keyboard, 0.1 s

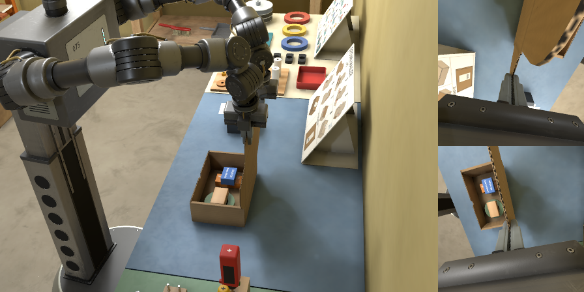R 35 815 1095, 3 98 17, 98 1 -21, 2. L 82 887 1327, -1 100 0, -98 -1 20, 2. Base. Camera 1103, -3 61 79, 100 6 0

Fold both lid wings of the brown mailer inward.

R> x2 L> x2
